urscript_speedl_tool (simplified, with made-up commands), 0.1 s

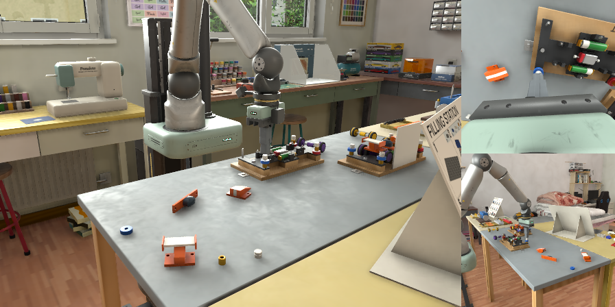R 93 289 927, 0 100 0, 63 0 78, 0. Camera 373, 0 31 95, 100 0 0

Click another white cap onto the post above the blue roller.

speedl(in_tool([0.003, 0.004, 0.039, 0.00, 0.00, 0.00]), a=5)
rq_move(255)
